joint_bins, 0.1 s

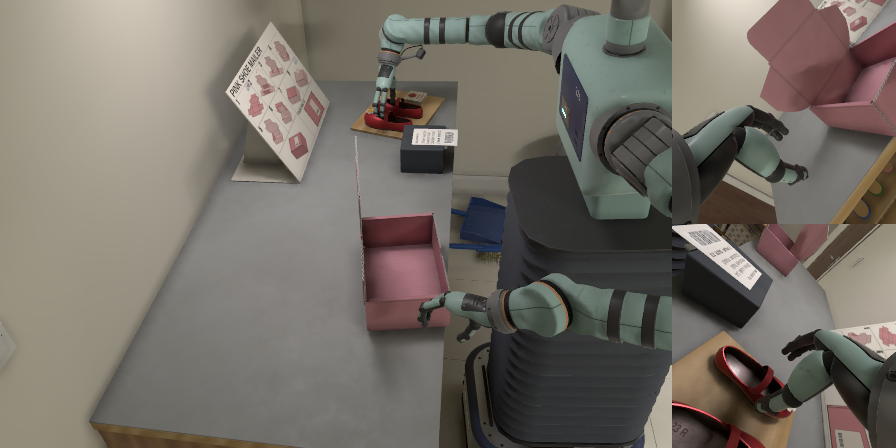R joints 24 68 -13 68 134 -95 -50, 444 -482 77, 0 0 -100, 41 91 0, 69, tips 13 -2 104, 18 80 105, 3 80 105. L joints -42 76 22 133 61 -22 22, 340 367 141, 35 -13 -93, -87 32 -37, 50, tips 12 -8 104, 17 -71 106, 4 -71 105. Torso joints 295. Base. Camera 407 1034 937, 11 -76 -64, -99 -7 -8

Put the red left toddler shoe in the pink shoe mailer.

127 124 128 125 125 130 123 207 128 131 128 128 125 128 128 125 128 128 128 128 128 128 128 128 159 128 128 128 128 128 128 128 128 128 128 128 128 128
